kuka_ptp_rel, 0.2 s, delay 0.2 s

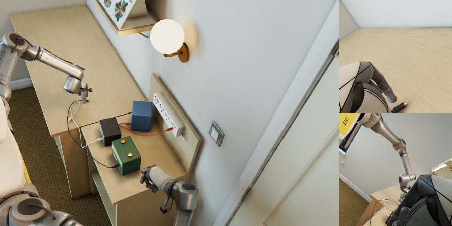R joints 76 71 -102 98 -5 55 68, 520 -161 1016, -17 46 -87, -14 86 49, 0, tips 22 48 87, 19 51 134, 6 47 80, -11 43 71. L joints 62 82 -95 91 -135 49 -65, 567 566 817, 12 -7 -99, -50 -87 0, 12, tips 16 -30 122, 18 -71 123, 7 -46 80, -11 -44 72. Torso joints 750. Base. Camera 124 -706 2153, 45 52 -73, 83 -54 13

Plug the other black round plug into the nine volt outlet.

R: PTP_REL {A1 -0.02, A2 0.06, A3 0.01, A4 0.07, A5 -0.01, A6 -0.02, A7 -0.03}
L: PTP_REL {A1 -1.54, A2 -1.57, A3 -0.09, A4 -3.86, A5 0.22, A6 -2.39, A7 -0.50}
